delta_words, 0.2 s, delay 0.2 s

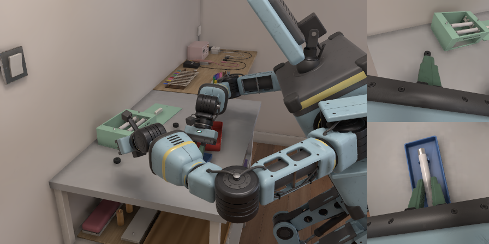R 37 658 1062, -22 83 -51, -92 0 40, 14. L -192 563 1015, -49 51 71, 82 0 57, 0. Base. Camera 683, 0 43 90, 100 0 0

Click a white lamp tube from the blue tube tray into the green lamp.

R up 38 away 1 close 14 L up 5 B500500500
